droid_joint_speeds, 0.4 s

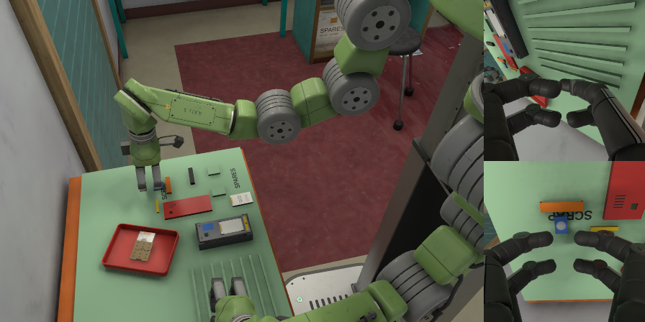R joints 6 3 48 59 131 134 32, 558 -242 875, 7 1 -100, -4 100 1, 21, tips 19 -19 131, 18 18 131, -18 18 131, -18 -18 130. L joints 18 -26 48 93 96 -140 -43, 431 140 911, 20 -61 -77, 16 79 -59, 0, tips 0 0 147, 18 -11 108, -18 -11 109, -18 11 109. Torso joints 716. Base. Camera 434 463 1664, -11 -67 -73, -98 18 -2

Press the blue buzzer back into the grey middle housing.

[0.02, 0.07, -0.12, -0.03, 0.09, -0.13, 0.07, 0.82, 0.000, 0.000, 0.000, 0.000, 0.000, 0.000, 0.000, 0.000, 0.000, 0.000, 0.000, 0.000, 0.00, 0.00, 0.00, 0.00, 0.00, 0.00, 0.00, 1.00, 0.000, 0.000, 0.000, 0.000, 0.000, 0.000, 0.000, 0.000, 0.000, 0.000, 0.000, 0.000, 0.000, 0.000, 0.000, 0.000]
